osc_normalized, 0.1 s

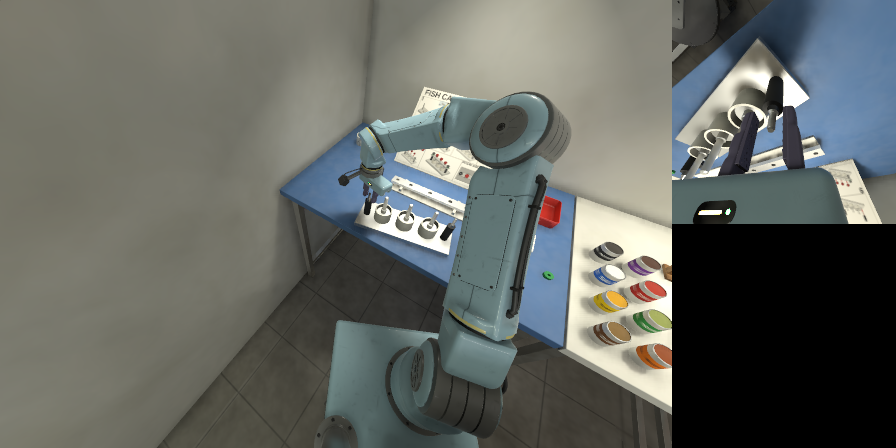R 564 162 108, -2 2 -100, 72 70 0, 29. Camera 14 194 637, 61 8 -79, 13 -99 0

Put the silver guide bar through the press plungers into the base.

[0.009, -0.017, 0.129, 0.002, -0.001, -0.026, -0.23]
